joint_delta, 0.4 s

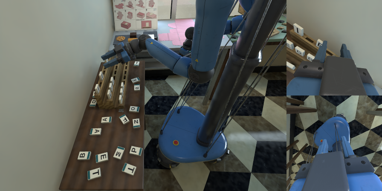R joints -6 -40 114 0 -70 35, 186 -205 804, 7 1 -100, -48 -87 -4, 44. L joints -22 -12 111 -65 -65 87, 506 243 1031, 75 58 -31, 66 -70 28, 44. Torso joints 787. Base. Camera 26 763 1489, 32 -60 -73, -91 -42 -5

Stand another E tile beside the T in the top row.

R499500500500500501500 L679487591674409605500 B500500500
